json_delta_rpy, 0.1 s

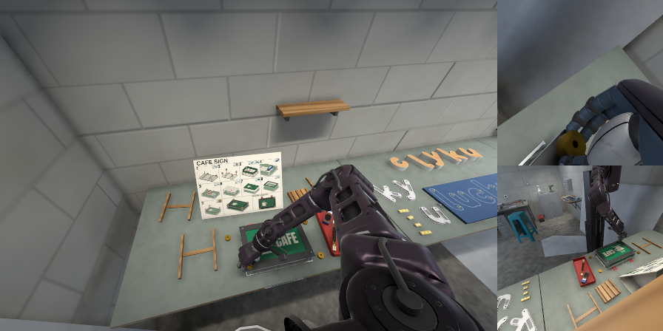R 328 -151 896, 0 0 -100, 5 100 0, 19, tips 11 22 104, 20 53 106, 5 53 105, -8 35 47, -18 35 43. Base. Head -28 42. Camera 124 -44 1606, 66 -34 -67, -47 -89 0

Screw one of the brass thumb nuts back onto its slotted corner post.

{"arm": {"position": {"x": 1.2, "y": -0.5, "z": 0.0}, "rotation": {"roll": -0.1, "pitch": 0.2, "yaw": -12.2}, "grip": 0.05}}
